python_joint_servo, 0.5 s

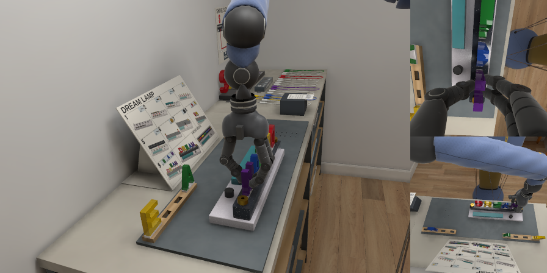R joints 103 5 -108 113 -69 7 16, 570 151 973, -2 1 -100, -100 -1 2, 10, tips 0 -17 176, 15 16 178, -15 16 178. Torso joints 753. Base. Camera 372 836 1392, 37 -84 -39, -92 -37 -9
arm.servo_j([1.803, 0.095, -1.884, 1.964, -1.202, 0.117, 0.277])
arm.gripper.move(0.010)
arm.move_thumb(0.000, -0.017, 0.176)
arm.move_index(0.015, 0.016, 0.178)
arm.move_middle(-0.015, 0.016, 0.178)
torso.move(0.753)
base.move(0.000, 0.000, 0.000)

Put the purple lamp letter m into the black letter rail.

arm.servo_j([1.804, 0.094, -1.884, 1.965, -1.203, 0.117, 0.279])
arm.gripper.move(0.013)
arm.move_thumb(0.000, -0.019, 0.176)
arm.move_index(0.015, 0.019, 0.178)
arm.move_middle(-0.015, 0.018, 0.178)
